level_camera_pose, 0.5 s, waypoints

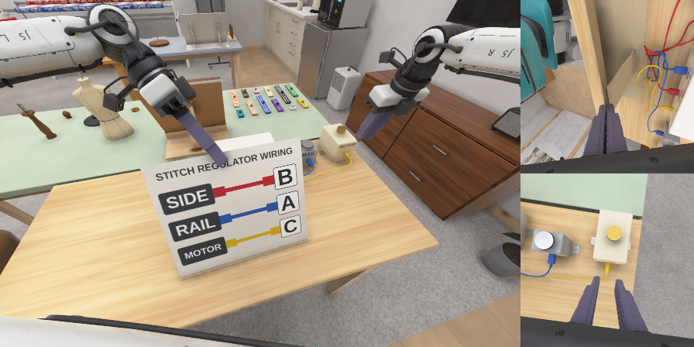R 326 352 476, -6 97 22, 97 0 26, 28. L -85 272 288, 57 77 -30, -25 51 83, 2. Base. Head 6 48. Camera 1348, 0 74 67, 100 0 0
R581588369494597522597500526028 L479568322557577470475551583002 B500500500 E500500

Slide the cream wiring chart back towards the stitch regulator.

R582588369 L477568322557576470476551583041
